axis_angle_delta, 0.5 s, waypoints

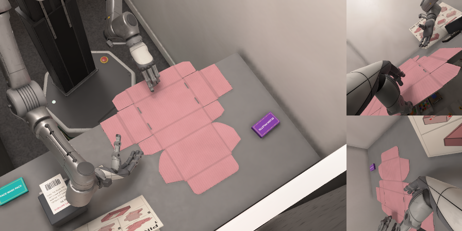R 620 -224 978, -39 92 0, 48 20 -85, 104, tips 9 -10 133, 25 112 135, 6 112 135, -11 113 131. L 450 34 886, 42 -12 -90, -87 24 -44, 63, tips 13 -16 134, 24 -107 136, 6 -82 135, -11 -82 131. Base. Camera 951 -451 2170, -23 32 -92, 74 68 5

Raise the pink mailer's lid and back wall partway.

right position: 1.4 -0.7 -1.4; rotation: 0.84 0.48 -0.23 14.8; thumb: 0.0 0.0 0.0; index: 0.0 0.0 0.0; middle: 0.0 0.0 0.0; ring: 0.0 0.0 0.0
left position: 0.0 0.0 0.0; gripper: 5.4; thumb: 0.0 -0.5 0.0; index: 0.0 -0.5 -0.2; middle: 0.0 1.0 0.0; ring: 0.0 1.0 0.0
base: 0.0 0.0 0.0
